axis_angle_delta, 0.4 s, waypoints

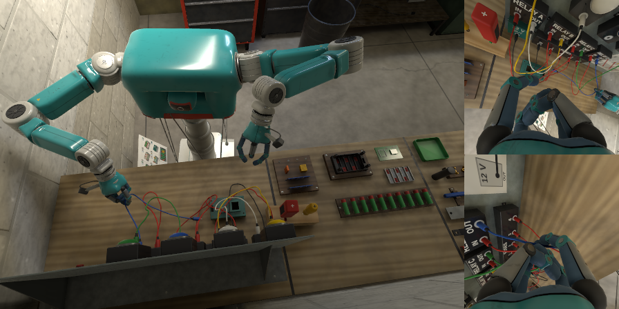R 518 -177 1027, 48 21 -85, -84 38 -38, 0, tips 0 22 80, 5 0 121, 0 -8 98, -6 0 122. L 424 249 1194, 58 -17 -80, 76 -24 60, 0, tips 0 -22 80, 15 0 123, 0 8 98, -15 0 123. Base. Camera 712 187 1860, -42 1 -91, 0 100 1

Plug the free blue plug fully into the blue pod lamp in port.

right position: -0.5 -0.9 0.1; rotation: -0.48 0.27 -0.84 3.1; thumb: 0.0 0.2 0.5; index: -0.3 0.0 -0.1; middle: 0.0 -0.9 -1.1; ring: 0.3 0.0 -0.2
left thumb: 0.0 -0.1 0.5; index: 0.0 0.0 0.0; middle: 0.0 0.9 -1.1; ring: 0.0 0.0 0.0
base: 0.0 0.0 0.0
